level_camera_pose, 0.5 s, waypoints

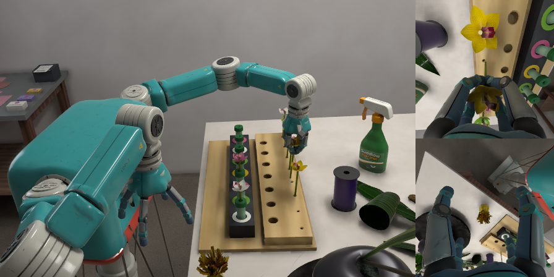R -150 559 714, 0 100 0, 20 0 98, 126, tips 0 -73 123, 72 0 123, 0 72 123, -72 0 123. L 219 702 1188, -6 100 5, -74 -1 -68, 1, tips 0 7 123, 6 0 123, 0 -7 123, -9 0 123. Base. Camera 869, -4 47 88, 100 7 0
R462640429500600500520500598126t500500500i500500500m500500500r500500500 L555676547494600505426499432001t500500500i500500500m500500500r500500500 B500500500

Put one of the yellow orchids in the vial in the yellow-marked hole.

L537658554496600503426499433000t500490494i485500490m500512492r515500491
